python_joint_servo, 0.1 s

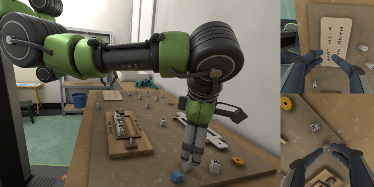R joints 16 48 48 37 -90 100, 733 -340 863, -2 -4 -100, -40 -92 5, 20, tips 0 -19 146, 12 18 147, -12 18 146. L joints -4 -9 139 -11 -91 -167, 413 220 900, -1 1 -100, 97 23 -1, 22, tips 0 20 146, 12 -19 147, -12 -19 146. Torso joints 569. Base. Camera 596 -625 1080, 2 96 -27, 100 0 7
right.servo_j([0.271, 0.843, 0.843, 0.645, -1.575, 1.750])
right.gripper.move(0.020)
right.move_thumb(0.000, -0.019, 0.146)
right.move_index(0.012, 0.018, 0.147)
right.move_middle(-0.012, 0.018, 0.146)
left.servo_j([-0.065, -0.165, 2.428, -0.190, -1.591, -2.921])
left.gripper.move(0.022)
left.move_thumb(0.000, 0.020, 0.146)
left.move_index(0.012, -0.019, 0.147)
left.move_middle(-0.012, -0.019, 0.146)
torso.move(0.569)
base.move(0.000, 0.000, 0.000)

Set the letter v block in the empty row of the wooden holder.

right.servo_j([0.270, 0.835, 0.810, 0.644, -1.526, 1.744])
left.gripper.move(0.021)
left.move_thumb(0.000, 0.020, 0.147)
left.move_index(0.012, -0.018, 0.147)
